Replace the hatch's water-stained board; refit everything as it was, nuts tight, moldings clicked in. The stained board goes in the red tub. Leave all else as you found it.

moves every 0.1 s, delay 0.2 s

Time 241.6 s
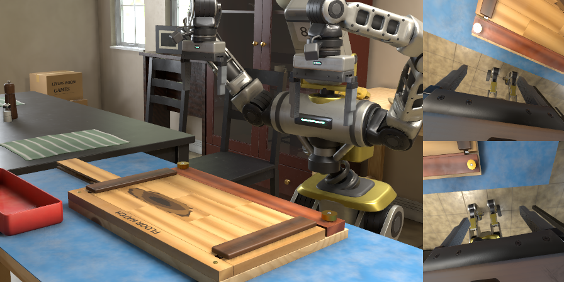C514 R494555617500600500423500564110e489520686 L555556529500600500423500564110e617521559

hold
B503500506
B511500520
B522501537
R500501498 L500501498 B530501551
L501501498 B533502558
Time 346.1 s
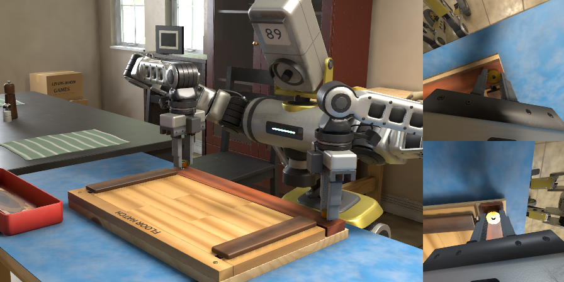C514 R483595584500600500580500561027e451543649 L556595501500600500496500400027e625557508

R501502501500554500500e507488503 L500502499500551500500
R501502501501555500500 L500502499499551500500
R501502501501555500500 L500502499499551500500e501501500
R501502501500554500500 L500502499500551500500
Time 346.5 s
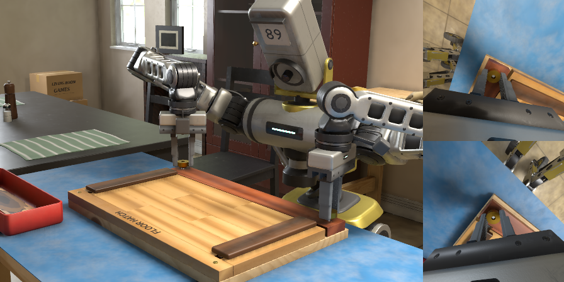C514 R483595584500600500599500485027e454538650 L556595501500600500428500430027e625559507

R501502501501554500500e509486502 L500502499500552500500
R501502501501554500500 L500502499500552500500
R501502501500554500500 L500502499500551500500
R501502500501554499500e512485501 L500502499500551500500
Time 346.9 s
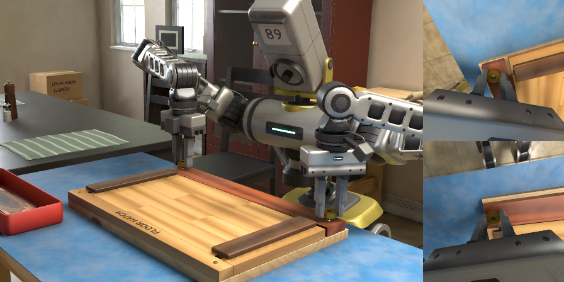C514 R482595584500600500557500418027e458533651 L556595501500600500400500500027e625559507

R501502500501554499500 L500502499500551500500e501501500
R501502500500555500500 L500502499500551500500
R501502500500551500500 L499502499500548500500
R501502500500532500500 L499502499500530500500
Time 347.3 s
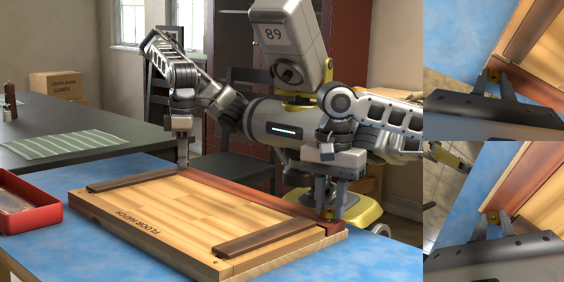C514 R482595584500600500480500402027e463526652 L556595501500600500427500569027e625560507

L499502499500511500500
hold
hold
R500500500 L500500500
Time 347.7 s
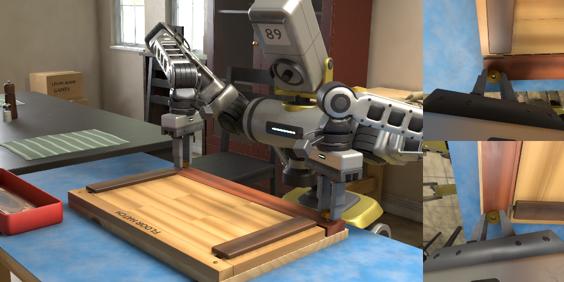C514 R482595584500600500445500417027e465524652 L556595501500600500457500590027e624561507

hold
hold
hold
R500500500500500500515 L500500500500500500515
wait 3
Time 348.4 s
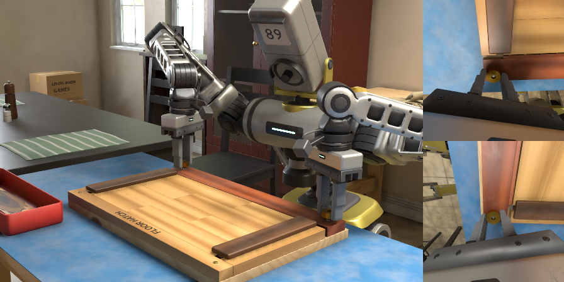C514 R482595584500600500445500417042e465524652 L556595501500600500457500590042e624561507

R500500500500499500500 L500501499500499500500
R500501500500482500500 L500501499500481500500
R501502500500459500500 L499502500500459500500
R501502500500447500500 L499501500500448500500
R500501500500445500500 L500500500500445500500e502498501
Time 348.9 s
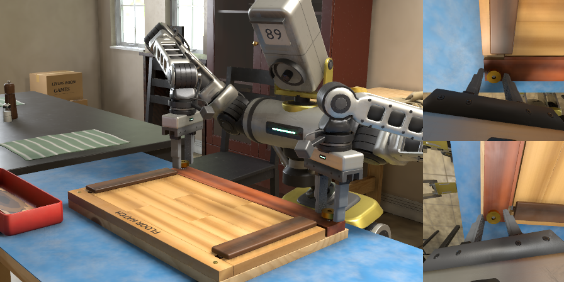C514 R483596584500600500462500408042e462527652 L556596500500600500439500580042e624561507

R500500500500445500500 L500500500500444500500
R500500500500445500500e491512498 L500500500500444500500
R500500500500444500500 L500500500500445500500
R500500500500444500500 L500499500500445500500e502495502
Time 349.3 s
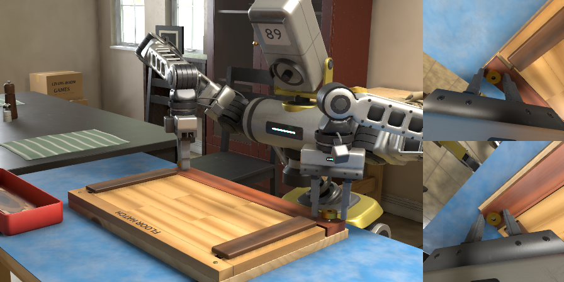C514 R483596584500600500542500409042e457533651 L556596500500600500400500509042e625560507

R500500500500445500500 L500500500500444500500
R500500500500445500500 L500500500499444500500
R500500500500444500500e494510497 L500500500500445500500
R500500500500444500500 L500499500500445500500
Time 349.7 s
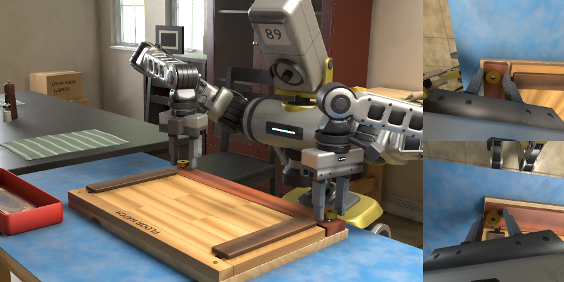C514 R483596584500600500596500471042e453539650 L556596500500600500426500432042e625559507

R500500500500445500500 L500500500500444500500
R500500500500445500500 L500501500500444500500e502496502
R500500500500445500500 L500500500500444500500
R500500500500445500500e496509497 L500499500500445500500
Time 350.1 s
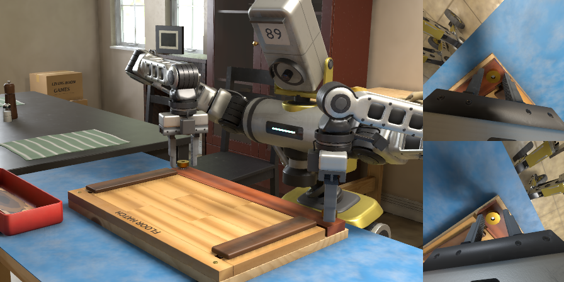C514 R483596584500600500586500552042e450544649 L556596500500600500501500400042e625558508

R499500500501444500500 L500500500500445500500
R500500500501444500500 L500500500500444500500
R500500500500444499500e497509497 L500500500500444500500e501496502
R500500500500445499500 L500499500500445500500
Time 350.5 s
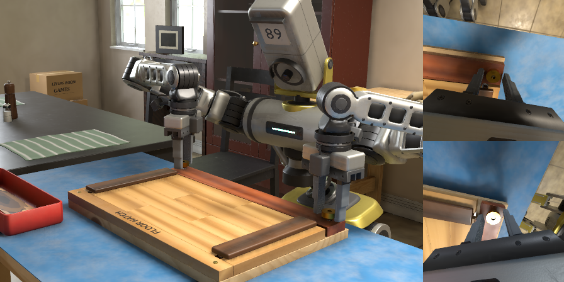C514 R483596584500600500519500598042e448549647 L556595501500600500575500434042e625557508

R500499500500445500500 L500499500500445500500
R500500500500444500500 L500500500500444500500
R501500500500444500500e498508497 L500500500500444500500e501495502
R500500500500445500500 L500500500500444500500
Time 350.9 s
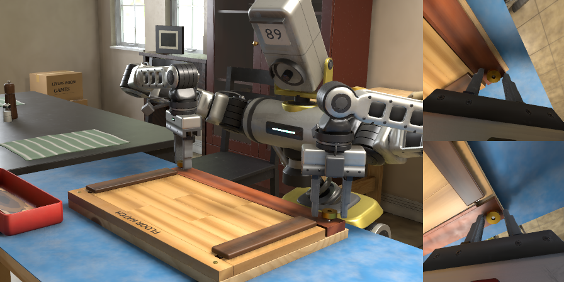C514 R483595584500600500440500580042e447554645 L556595500500600500599500511042e626556509

R500500500500445500500 L500500500500445500500
R500500500500446500500e498508496 L500500500500446500500
R500500500500463500500 L500499500500463500500
R500500500500485500500 L500499500500485500500
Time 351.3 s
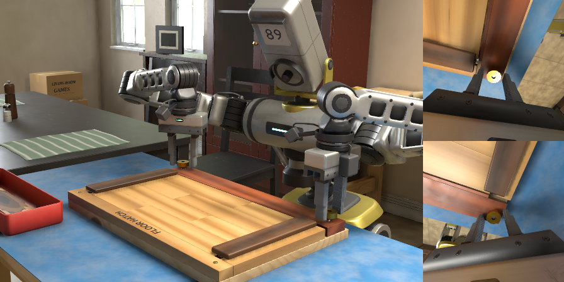C514 R483595584500600500400500509042e446557644 L556595500500600500558500581042e626554509

hold
R500500500500500500460 L500501500500500500460
R500500500500500500460 L500501500500501500460
R500500500500500500460 L500500500500501500460
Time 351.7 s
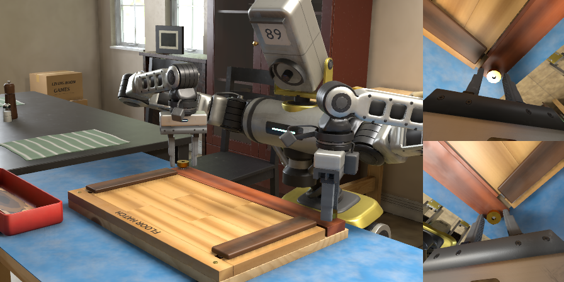C514 R483595584500600500401500486042e446558644 L556595500500600500538500593042e626554509

L500500499500500500500
R501500500500502500500 L500500499500501500500
R501500500500519500500 L500500499500519500500
R501500500500541500500 L500500499500541500500e500500500
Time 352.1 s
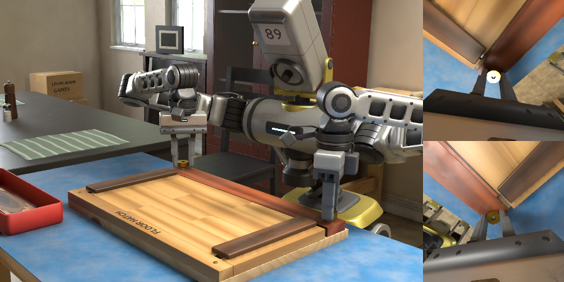C514 R483595584500600500401500486027e446558644 L556595501500600500538500592027e626554509

R501500500500553500500 L500500499500553500500
R501500500500556500500e503489505 L500500499500556500500
R501500500500556500500 L500500499500556500500
R500500500500556500500 L500500499500556500500
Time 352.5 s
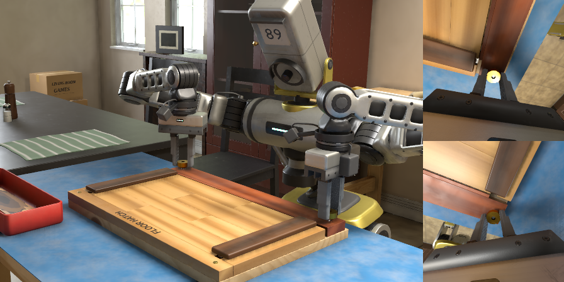C514 R483595584500600500411500545027e447554645 L556595501500600500584500554027e626555509

R500500500500557500500e504488504 L500500499500556500500e500501499
R500500500500557500500 L500500499500556500500
R500500500500556500500 L500500499500556500500
R500500500500555500500e505489502 L500500499500556500500
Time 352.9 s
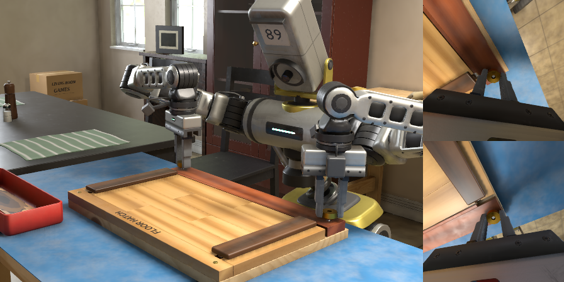C514 R483595584500600500474500597027e448550647 L556595501500600500596500474027e626556508

R500500500500555500500 L500500499499556500500
R500500500500556500500 L500500499500555500500e500500500
R500500500501556500500 L500500499500555500500
R500500500501555500500e506487503 L500500499500556500500
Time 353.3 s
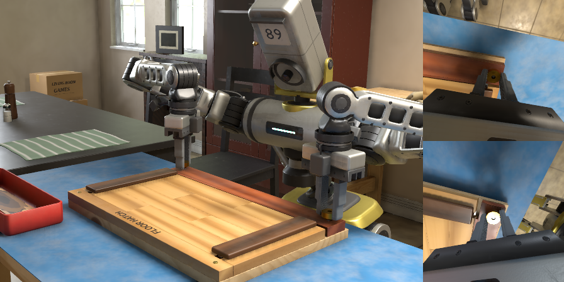C514 R483596584500600500554500584027e450546648 L556595501500600500544500410027e625557508

R500500501500555500500 L500500499500556500500
R501500501500556500500 L500500499500556501500
R501500501501556500500e507487502 L500500499500555500500
R501500501501556500500 L500500499500555500500
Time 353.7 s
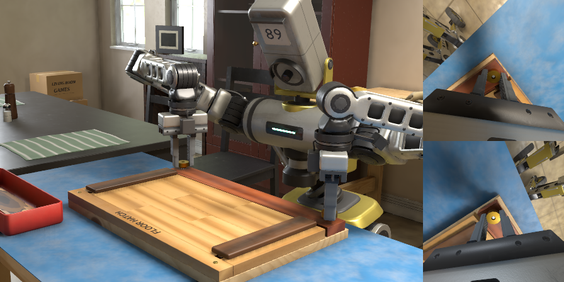C514 R483596584500600500599500516027e452541650 L556595501500600500463500407027e625559507

R501500501501556500500 L500500499500556501500e500501500
R501500501501555500500 L500500499500556500500
R501500501501555500500e510485502 L500500499500556500500
R501500501501555500500 L500500499500555501500
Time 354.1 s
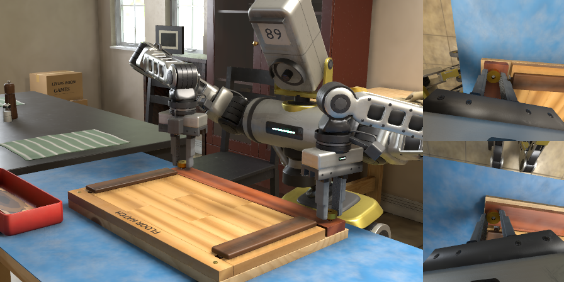C514 R483596584500600500578500437027e456535651 L556595501500600500406500465027e625560507

R501500500501556500500 L500500499500555501500
R501500500501556500500e513485501 L500500499500556500500e500501500
R501500500500555500500 L500500499500556500500
R501500500500554500500 L500500499500554501500
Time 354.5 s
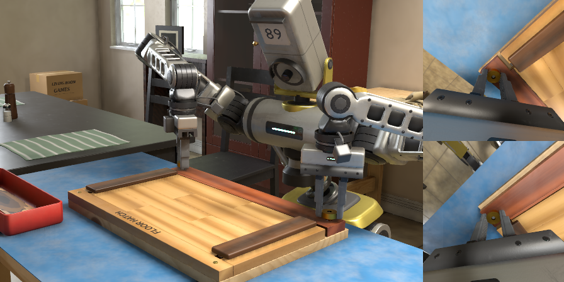C514 R482596584500600500505500400027e461529652 L556595501500600500411500546027e624561507

R501500500501537500500 L500500499500537501500
R501500500500515500500 L500500499500515500500
hold
hold
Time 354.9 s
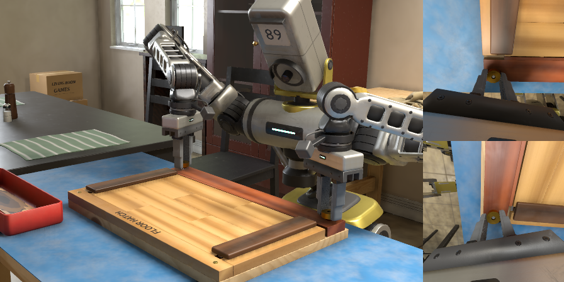C514 R483596584500600500444500417027e464525652 L556596501500600500457500590027e624562506

L500500500500500500500
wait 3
R501500500500499499515 L500500500500500500515
hold
R500500500500499500500
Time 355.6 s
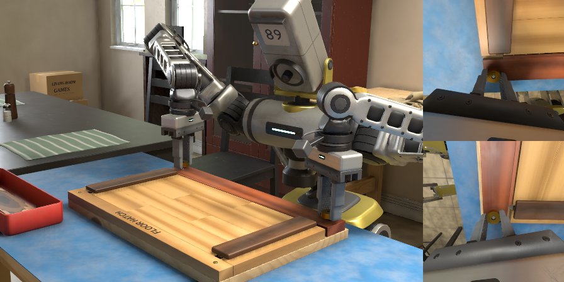C514 R483596584500600500443500418036e464525652 L556596501500600500457500591039e624562506

hold
hold
R500500500500485500500 L500500500500485500500
R500500500500463500500 L500500499500462500500
R500500500500449500500 L500500499500448500500
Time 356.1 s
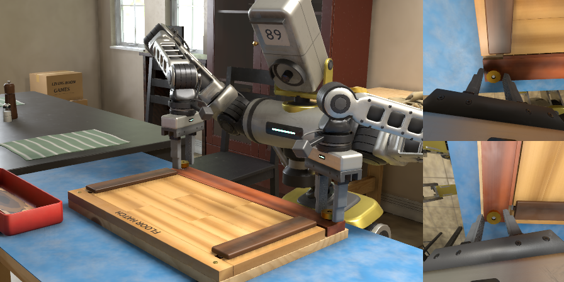C514 R483596584500600500446500416042e463526652 L556596501500600500455500589042e624562506

R500500500500445500500 L500500500500445500500
R500500500500444500500e490513498 L500500500500445500500e502496502
R500500500500444500500 L500500500500445500500
R500500500500445500500 L500500500500444500500
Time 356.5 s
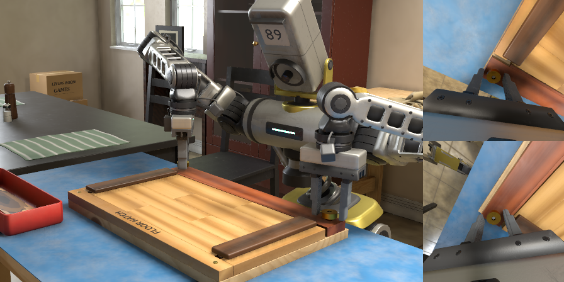C514 R483596584500600500519500402042e458532651 L556596500500600500406500534042e624561507

R500501500500445499500 L500500500500444500500
R500500500500445499500e492511498 L500500500500444500500e502496502
R500500500500445500500 L500500500500445500500
R500500500500444500500 L500500500500445500500
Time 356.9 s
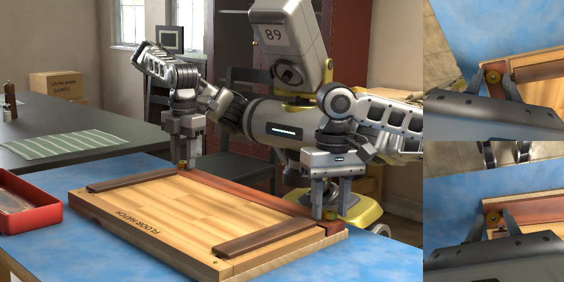C514 R483596584501600500585500448042e454538650 L556595500500600500412500453042e625560507

R500501500500444500500e494512497 L500501500500444500500
R500500500500445500500 L500500500500444500500
R500500500500445500500 L500500500500445500500e501495502
R500500500500444499500 L500500500500445500500
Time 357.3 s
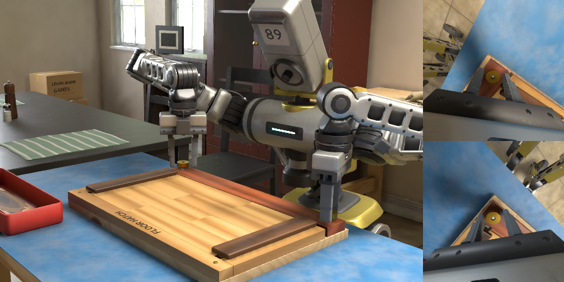C514 R483596584500600500596500529042e451543649 L556596500500600500476500403042e625560507

R500500500500444499500e495510498 L500500501500444500500
R500500500500445500500 L500500500500444500500
R500500500500445500500 L500500500500444500500
R500500500500444500500e496510497 L500500500500445500500
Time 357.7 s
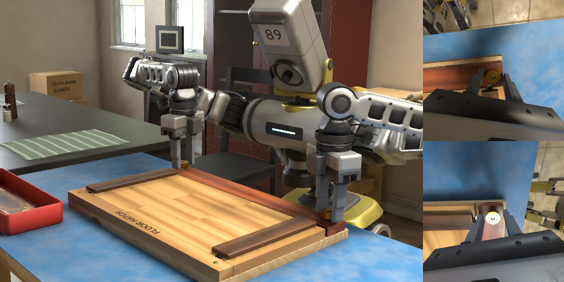C514 R483596584500600500543500590042e449548647 L556596501500600500556500417042e625558508

R500500500500444500500 L500500500500445500500
R500500500500445500500 L500500500500444500500e501495502
R500501500500445499500 L500500500500444500500
R500500500500444499500e498508497 L500499500500445500500
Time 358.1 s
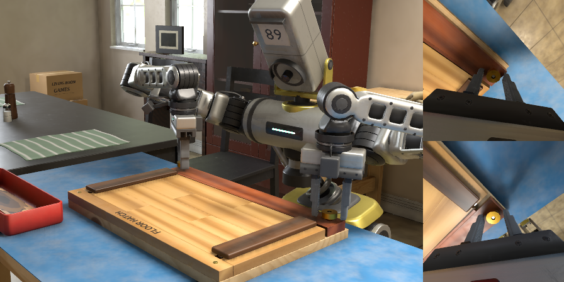C514 R483596584500600500461500592042e447553646 L556596500500600500599500486042e626557508

R500500500500444500500 L500500500500445500500
R501500500500444500500 L500500500500444500500
R500500500500445500500e498508496 L500500500500444500500e500494502
R500500500500459500500 L500500500500459500500
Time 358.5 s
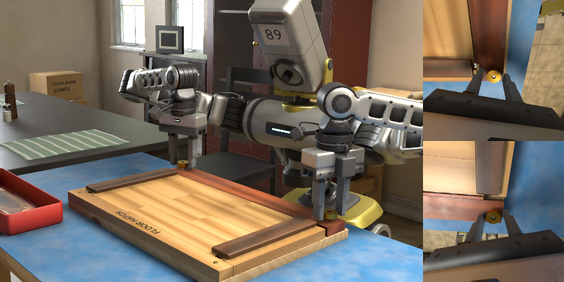C514 R483596584500600500406500533042e446557644 L556596501500600500577501564042e626556509

R500500500500482500500 L500500500500482500500
R500500500500496500500
R500500500500500500460 L500500500500500500460
R500500500500500500460 L500500500500500500460
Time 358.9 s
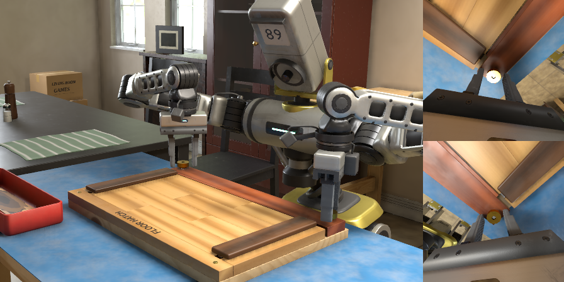C514 R483596584500600500401500486042e446559644 L556596500500600500538500592042e626555509

R500500500500500500472 L500500500500500500467
hold
hold
R501500500500515500500 L500500499500514500500
R501500500500537500500 L500500499500537500500
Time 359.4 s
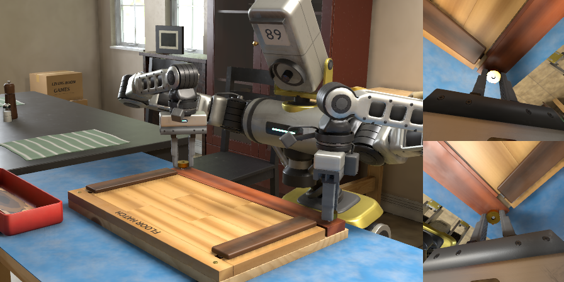C514 R483596584500600500401500486027e446559644 L556596501500600500538500592027e626555509

R501500500500551500500e502491504 L500500500500551500500
R501500500500555500500 L500500500500556500500
R500500500500556500500e503489504 L500500500500556500500
R500500500500556500500 L500500500500555500500
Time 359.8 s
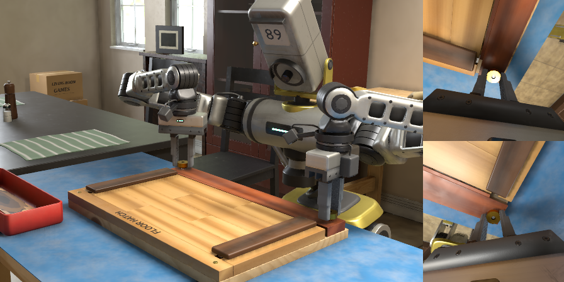C514 R483596584500600500409500542027e446556645 L556596501500600500582500557027e626556509

R500500500500556500500 L500500500500556500500e499500500
R500500500500556500500e504489504 L500500500500556500500
R500500500500555500500 L500500500500556500500
R500500500501555500500 L500500500500556500500
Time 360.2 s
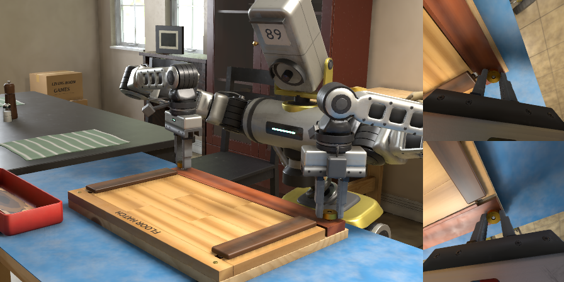C514 R483596584500600500470500595027e448551647 L556596501500600500597500477027e626557508

R500500500501556500500e505488503 L500500500500555500500
R500500500501556500500 L500500499500555500500
R500500501501556500500 L500500499500556500500e500500500
R500500501501555500500 L500500499499556500500
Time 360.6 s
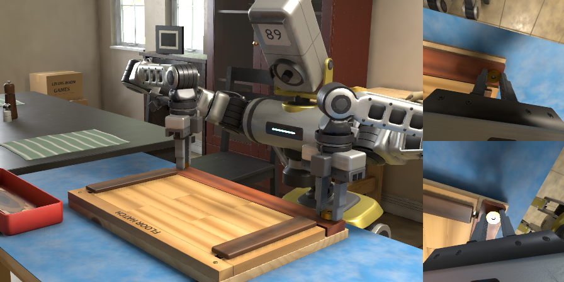C514 R483596584500600500551500586027e450546648 L556596501500600500549500413027e625559508

R500500501501555500500e506488503 L500500499499556500500
R500500501501556500500 L500500499500555500500
R500500501501556500500 L500500499499555500500
R501500501501556500500e507487503 L500500499499556500500
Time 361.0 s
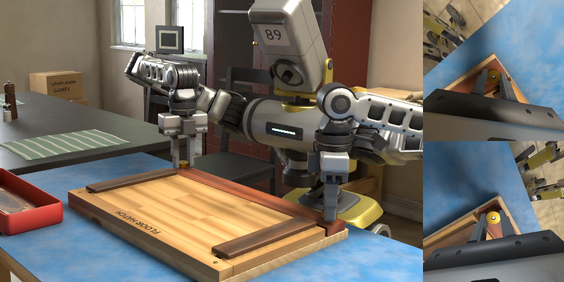C514 R483596584500600500598500520027e452542650 L556596501500600500467500406027e625559507

R501500501501555500500 L500500499500556500500
R501500501501555500500 L500500499500555501500e501501500
R501500501501556500500 L500500499500555500500
R501500501501556500500e510486502 L500500499500556500500
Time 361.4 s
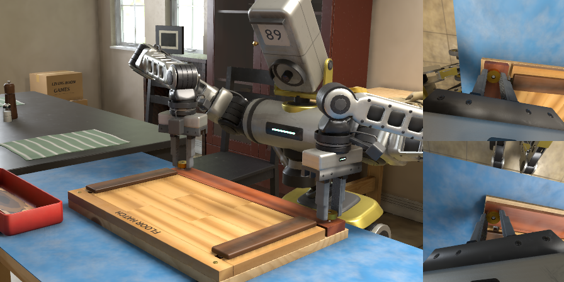C514 R482596584500600500580500441027e455536651 L556596501500600500408500461027e625561507

R501500501501555500500 L500500499500556501500
R501500501501555500500 L500500499500556501500e500501500
R501500501501555500500 L500500499500556501500
R501500500501555500500e514483501 L500500499500555501500
